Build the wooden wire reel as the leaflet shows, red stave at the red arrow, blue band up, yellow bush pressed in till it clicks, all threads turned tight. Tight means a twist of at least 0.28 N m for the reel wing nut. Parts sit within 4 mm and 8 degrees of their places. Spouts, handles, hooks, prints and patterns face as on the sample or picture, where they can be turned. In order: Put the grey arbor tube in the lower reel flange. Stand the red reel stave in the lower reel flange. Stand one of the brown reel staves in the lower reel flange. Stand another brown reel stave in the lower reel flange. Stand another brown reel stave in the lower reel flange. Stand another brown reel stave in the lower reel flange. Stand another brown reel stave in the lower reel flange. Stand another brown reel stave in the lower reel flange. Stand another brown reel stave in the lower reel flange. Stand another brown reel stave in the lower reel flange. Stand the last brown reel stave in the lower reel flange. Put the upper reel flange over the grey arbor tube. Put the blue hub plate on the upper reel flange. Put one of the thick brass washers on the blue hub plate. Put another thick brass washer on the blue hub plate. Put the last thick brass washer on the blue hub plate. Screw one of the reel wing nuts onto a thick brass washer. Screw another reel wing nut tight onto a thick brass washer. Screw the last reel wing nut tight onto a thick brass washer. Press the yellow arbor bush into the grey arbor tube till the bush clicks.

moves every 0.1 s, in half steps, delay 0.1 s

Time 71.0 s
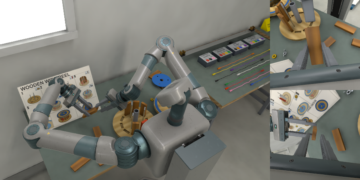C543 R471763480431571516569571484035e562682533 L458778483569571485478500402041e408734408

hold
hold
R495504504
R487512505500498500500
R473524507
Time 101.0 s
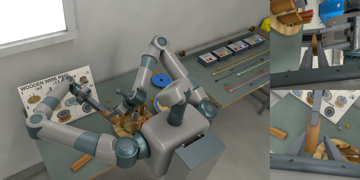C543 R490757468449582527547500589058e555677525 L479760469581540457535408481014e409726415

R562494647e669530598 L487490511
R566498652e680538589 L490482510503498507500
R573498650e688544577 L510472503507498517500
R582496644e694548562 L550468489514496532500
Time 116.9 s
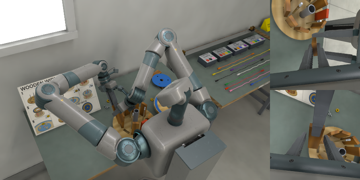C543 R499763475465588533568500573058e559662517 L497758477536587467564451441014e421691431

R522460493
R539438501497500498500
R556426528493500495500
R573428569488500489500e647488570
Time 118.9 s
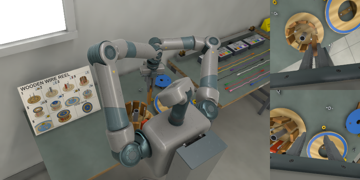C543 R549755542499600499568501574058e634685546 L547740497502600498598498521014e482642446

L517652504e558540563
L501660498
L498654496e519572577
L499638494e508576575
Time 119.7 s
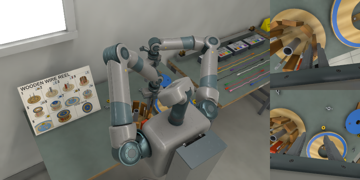C543 R548755543500600500568501574058e633685546 L550781499500600500596500529014e495657466

hold
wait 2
L500498497
hold
R496498495 L498498496
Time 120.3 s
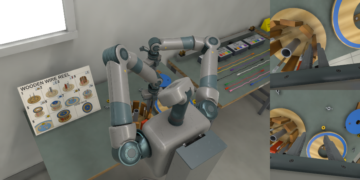C543 R548755543500600500568501574058e633685546 L550784499500600500596500529014e495659468

R495498494 L496498495
hold
hold
hold
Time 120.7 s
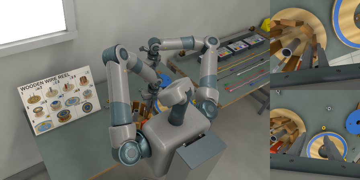C543 R548755542500600500568500574058e633685546 L550784498500600500596500529014e494659467

hold
L500500497
L498502496
L498506496
L498510496
L500512497
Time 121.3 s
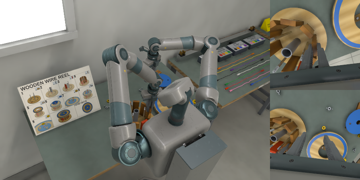C543 R548755542500600500568500574058e633685546 L550784498500600500596500529014e494659468

L500512497
L500512497
L500512497e489520512
hold
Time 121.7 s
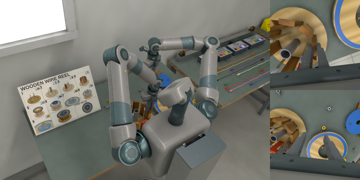C543 R548755542500600500568501574058e633685546 L550787498500600500596500529014e495660469

hold
hold
hold
R502502504500510500500 L500500497500500500510
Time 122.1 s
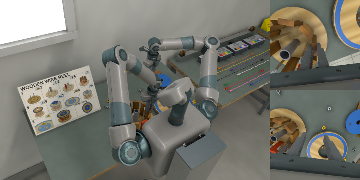C543 R548755542500600500568500574058e633685546 L550787498500600500596500529014e494662469

R504508515500522500500 L498498499500500500508
R512518535500544500500 L500488497
R518530554501564498500 L500470497
R525540575501588498500e517520504 L500440497
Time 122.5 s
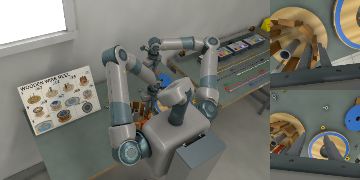C543 R549757546500600500578501563058e634686546 L550787498500600500596500529022e494662469

R529548587501604498500e517522504 L498412496
R531552598500616500500e517522504 L492380494
R533554602502620501500e511524505 L478364489
R533554605502622501500e507528507 L443378479
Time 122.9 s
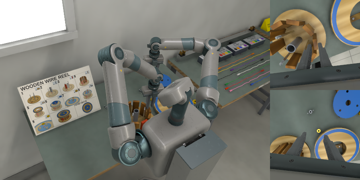C543 R553765560500600499599500511058e636689547 L549773498500600501596500529022e490657465

R533556605503622500500e501528508 L403414468
R533556605501622498500e496528509 L371462457
R532556604501622498500e487528511 L352502453
R533556602501622498500e485528511 L347526450
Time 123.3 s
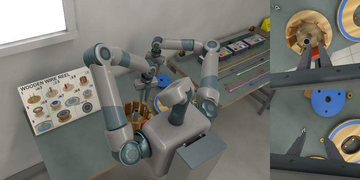C543 R558774578500600499584500446058e637693548 L534760494500600501596500529022e476650452

R535556603503622500540e478530514 L346536451
R535554603503622500540e472530515 L347536450
R535554603503622500540e464534516 L347538450
R533554605503622500531e456536518 L345538449
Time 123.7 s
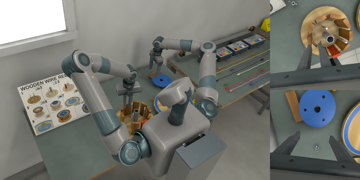C543 R564783595500600499532499405107e635698549 L510765486501600501596499529022e456652441

R533554605503622500500e447540519 L347538450
R532554604503620500500 L359534454e385568416
R531556601503618500500 L379530460e391584422
R528566589503604500500 L407522468e411582439
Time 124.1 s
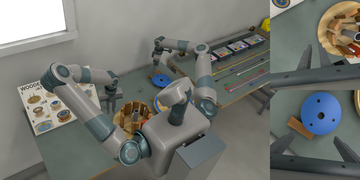C543 R569792612500600499465499406128e628704552 L486771479501600501596499529022e437659426

R522574569503584500500 L435516478e440562457
R515568545503552500500 L463508486e466538478
R509554521
R503532507502510501500
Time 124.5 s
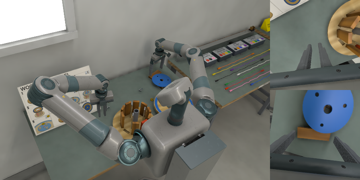C543 R572804623500600499428500430128e619713554 L476774475500600500596500529022e425670417

hold
hold
hold
hold
hold
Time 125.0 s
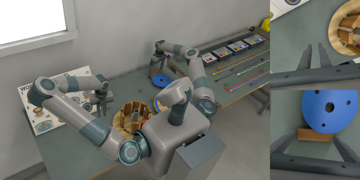C543 R572807624500600500426500432128e618716554 L475774475500600500596500529022e424671416

R499512494501492498500
R498524496501484498500
R498538496501484498500
R500538497
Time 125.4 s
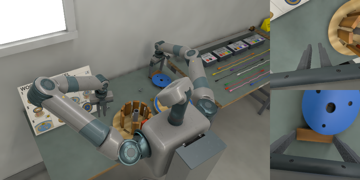C543 R572809623500600500430500429128e617716555 L475774475500600500596500529022e424671416

R500528497
hold
hold
R501498496500500500486
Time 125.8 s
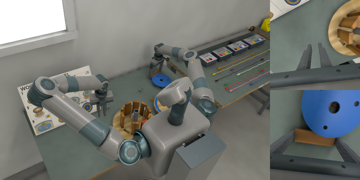C543 R572814624500600500432500427128e616720555 L475774475500600500596500529022e424671417

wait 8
R502496497
hold
hold
R493494503
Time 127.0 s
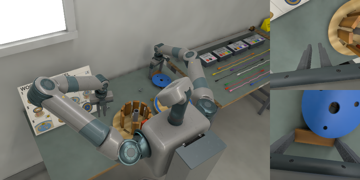C543 R572814623500600500432500427126e616720555 L475774475500600500596500529022e424671417

R485492507
R474490509
R463486503
R441478483
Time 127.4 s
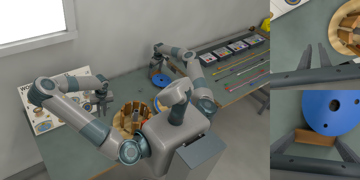C543 R570814625500600500432500427126e614721555 L475774475500600500596500529022e424671417

R420472458
R400470434
R387472417
R378480406
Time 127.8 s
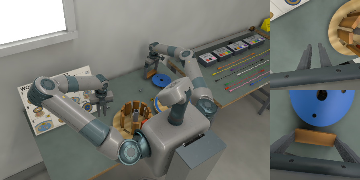C543 R559810620501600500432501427126e609718555 L475774475500600500596500529022e424671417

R376486402e447470492
R377490397e437474492
R380492400e428478491
R393500409
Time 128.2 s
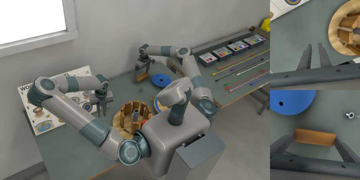C543 R540808605501600501432501427126e602712554 L475774475500600500596500529022e424671416

R411508425
R443520449
R469526471
R489520487
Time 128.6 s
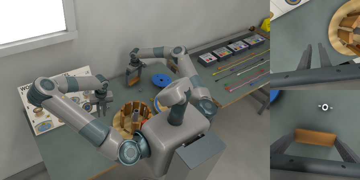C543 R524809592501600500432501427126e593710552 L475774475500600500596500529022e424671416

hold
hold
hold
hold
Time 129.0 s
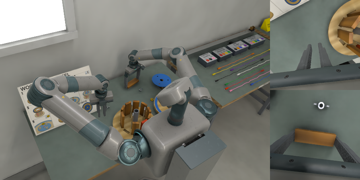C543 R523812591500600500432500427126e592711552 L475774475500600500596500529022e424671416

hold
hold
R503500500
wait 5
R501502498
R501504498
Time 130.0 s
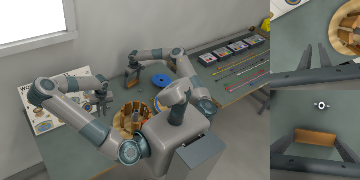C543 R523812591501600500432500427126e592712552 L475774475500600500596500529022e424671416

R501506498
R501506498
R502506497
hold
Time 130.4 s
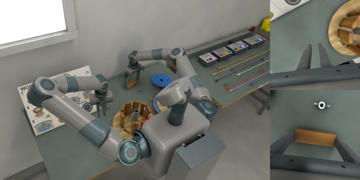C543 R523813591501600500432500427126e592713552 L475774475500600500596500529022e424671416

hold
hold
R501498498500500500510
hold
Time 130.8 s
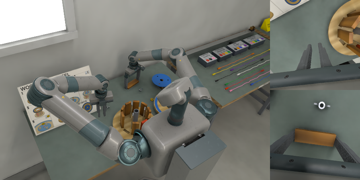C543 R523814591500600500432500427126e592713552 L475774475500600500596500529022e424671416

R501496498
R501486498
R501470498500498500500
R501444498500492500500
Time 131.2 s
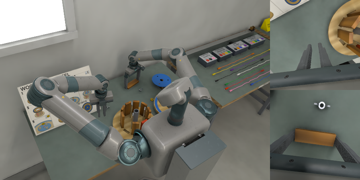C543 R523813591501600500432500427128e592713552 L475774475500600500596500529022e424671416

R501424498500480500500
R501426498500450500500
R501444498500420500500
R502468497500398500500
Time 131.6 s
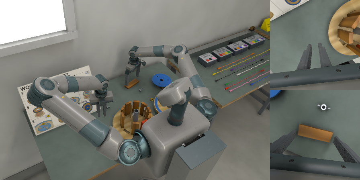C543 R523803591500600500444500417128e594708552 L475774475500600500596500529022e424671416

R500482497499388502460e502508501
R501488498500384500460e499510502
R501490498500384500460e499514502
R501492498500384500471e499516502
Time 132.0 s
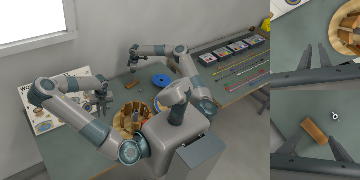C543 R523800591500600500502500400082e595707552 L475774475500600500596500529022e424671416

R500498497500386500500e496520502
R501514498500398500500
R500530497500414500500
R501540498500442500500
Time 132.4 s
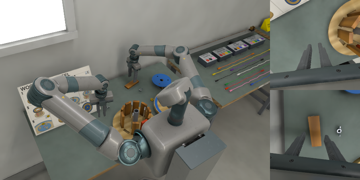C543 R523801591500600500559500419063e596709553 L475774475500600500596500529022e424671416

R501538498
R500526497
hold
hold
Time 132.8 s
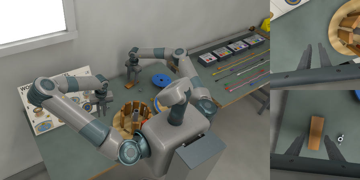C543 R523806591500600500573500432063e596714553 L475774475500600500596500529022e424671416

R502500497
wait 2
R504512498
R504526498
R504540498
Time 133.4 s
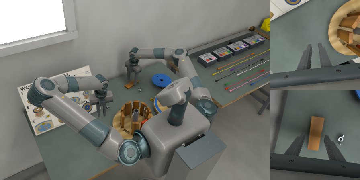C543 R523807591500600500573500432063e596714553 L475774475500600500596500529022e424671416

R502540497
R501528498
hold
hold
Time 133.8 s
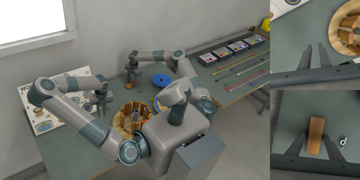C543 R523813591500600500573500432063e595718553 L475774475500600500596500529022e424671416

R502500497500500500467
hold
R501498498
R501498498
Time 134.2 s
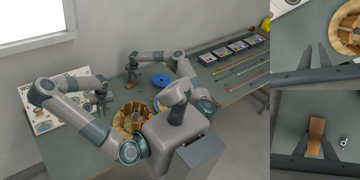C543 R523814591500600500573500432041e595719553 L475774475500600500596500529022e424671416

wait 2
R501486498 L509496509503496495500
R500470493499500502500 L518494523507492490500
R497442473493500507500 L537488551515482479500
R492424445485500514500e535464503 L555484578524474470500
R485416404475500524500e561464504 L572476605532464459500
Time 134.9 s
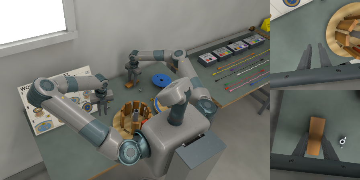C543 R523811590499600499573500432041e596717553 L478773478504600504594495532022e424672416

R477416366464500533500 L586472625537460448513
R473420341457500540500 L592468637539456442500e482550519
R471420330453500542500 L592466639538456439500e486552527
R471420327451500544500 L588464631536460439500e493548534
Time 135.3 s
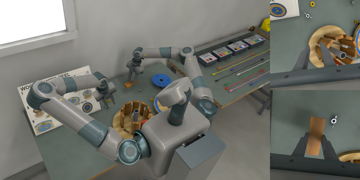C543 R520798572484597484573500432041e609711554 L490770497526593524581465547035e421678418

R472420328451498544500 L577468616531466446500
R476422341455498542500 L561474587524474456500
R479428357459500537500 L541480559518482468500
R484444391468500528500 L524486532
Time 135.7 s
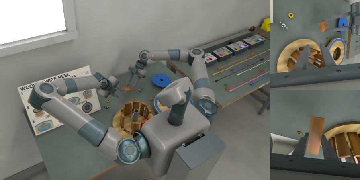C543 R516786546463584460573500432041e623715554 L502765517544577546556436553035e421684424

R490460421478500521500
R492478455486500512500 L505496503502498497500
hold
hold
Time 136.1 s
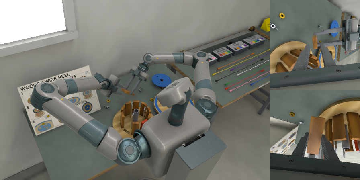C543 R514778531452572449573500432041e630720553 L505764521548571552549430552035e421686425

R501498496
hold
hold
hold
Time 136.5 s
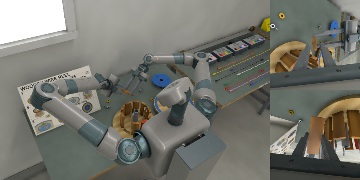C543 R514778530452571448573500432041e630720553 L505764521548571552548430552035e421686425

hold
L502498497
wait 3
L506508502501500498500
L511518508
L520530517502502497500
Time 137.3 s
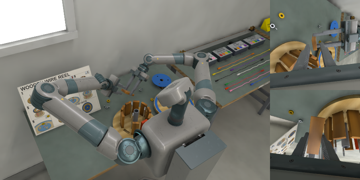C543 R514778530452571448573500432041e630720553 L505764521548571552548429552035e421686426

L525536523e515520545
L525536523
L523528519
L515518510
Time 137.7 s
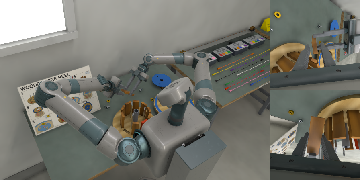C543 R514778531452571448573500432041e630720553 L509770525549570552548428551035e422688431

hold
hold
L501498498500498500465
hold
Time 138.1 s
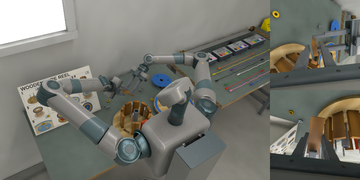C543 R514778530452571448573500432041e630720553 L510771526549570552548428551035e424690434

L501498498500500500500
hold
hold
hold
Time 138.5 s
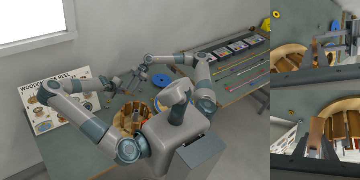C543 R514778531452571448573500432041e630720553 L510772527549570552548429551014e424689434

hold
R500498497500500500517
hold
L501498496
hold
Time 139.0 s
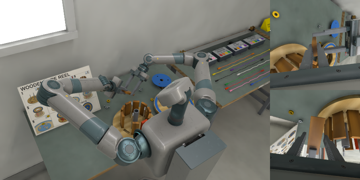C543 R514778531452571448573500432058e630720553 L510771527549570552548428551014e424689434

R504492501 L497494493
R510484507 L492486487
R530474519506498499500e518480496 L481468474499500502500
R560468530511494495500 L471446455498500503500
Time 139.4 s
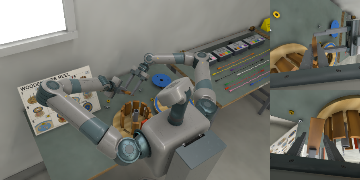C543 R514777531452571448573500432058e630720553 L509770526549570552547428551014e423689433

R599480534525488489500 L466420434491498509500e485450428
R635510527541480477500 L471398413482498514500e497426422
R663540520554472469500 L487388395470496525500e522398437
R676558518561468462500 L509386384458496534500e555374461
